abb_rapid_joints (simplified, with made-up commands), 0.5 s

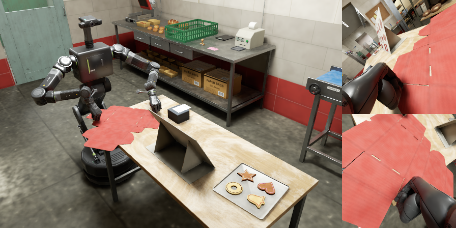R joints 54 55 -67 122 58 -80 33, 361 -199 833, -32 -18 -93, 81 45 -37, 0, tips 21 44 80, 17 46 124, 6 43 74, -10 40 67, -22 39 60. L joints 56 42 -66 90 38 -42 33, 596 164 832, 22 -8 -97, -90 37 -24, 0, tips 21 -44 81, 17 -49 125, 6 -44 75, -10 -40 66, -22 -39 60. Torso joints 288. Base. Camera 2104 -836 1879, -69 53 -50, 62 78 -4
T_ROB_R: MoveAbsJ [53.9,55.3,-67.1,121.9,58.4,-79.6,33.0], v10, fine, tool0;
T_ROB_R: g_MoveTo 0.0;
T_ROB_R: Set_thumb [20.8,44.3,80.1];
T_ROB_R: Set_index [17.4,46.4,124.0];
T_ROB_R: Set_middle [6.2,43.4,74.3];
T_ROB_R: Set_ring [-10.0,39.9,66.6];
T_ROB_R: Set_little [-22.4,39.0,59.7];
T_ROB_L: MoveAbsJ [55.5,41.6,-66.2,90.2,37.7,-41.9,33.1], v10, fine, tool0;
T_ROB_L: g_MoveTo 0.0;
T_ROB_L: Set_thumb [20.6,-43.7,80.7];
T_ROB_L: Set_index [17.2,-49.4,125.1];
T_ROB_L: Set_middle [6.5,-43.6,74.5];
T_ROB_L: Set_ring [-9.9,-40.2,66.1];
T_ROB_L: Set_little [-22.0,-38.7,60.0];
Set_torso [288.4];
Set_base [0.0,0.0,0.0];

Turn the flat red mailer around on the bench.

T_ROB_R: MoveAbsJ [53.8,55.0,-67.3,121.5,58.4,-79.9,33.1], v10, fine, tool0;
T_ROB_R: Set_thumb [20.8,43.9,80.8];
T_ROB_R: Set_index [15.4,54.5,126.1];
T_ROB_R: Set_middle [6.3,44.0,73.8];
T_ROB_R: Set_ring [-10.1,39.9,66.5];
T_ROB_R: Set_little [-21.7,38.3,60.0];
T_ROB_L: MoveAbsJ [54.3,51.7,-67.5,102.9,42.7,-49.1,35.3], v200, fine, tool0;
T_ROB_L: Set_thumb [20.6,-43.8,80.8];
T_ROB_L: Set_index [18.0,-44.8,122.8];
T_ROB_L: Set_middle [6.6,-43.6,75.1];
T_ROB_L: Set_ring [-10.3,-40.0,65.7];
T_ROB_L: Set_little [-22.3,-38.2,60.6];
Set_base [-0.1,0.2,0.0];
